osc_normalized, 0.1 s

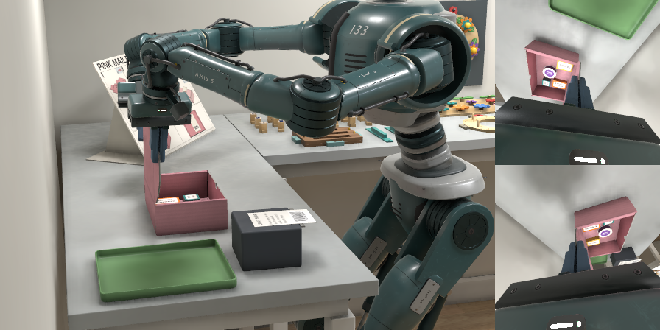R 549 -149 948, 8 50 -86, -99 11 -3, 2. L 556 131 975, 4 -25 -97, 100 6 3, 2. Base. Camera 753 1653 1384, -23 -93 -27, -97 24 -2

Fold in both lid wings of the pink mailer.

[-0.024, 0.006, -0.001, 0.009, -0.014, -0.108, 1.00, -0.021, -0.003, -0.004, -0.003, -0.018, 0.105, 1.00, 0.000, 0.000, 0.000]
